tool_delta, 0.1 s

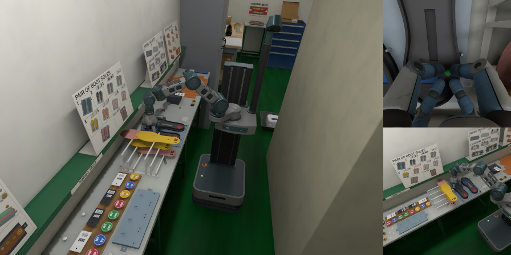R -227 957 1312, -1 100 0, -84 0 -55, 19, tips 0 -19 158, 21 0 157, 0 20 157, -19 0 158. Base. Camera 1855, 3 56 83, 100 -5 0

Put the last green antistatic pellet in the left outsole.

R500501498500500500502t500500500i503500502m500501501r500500500 B500500500
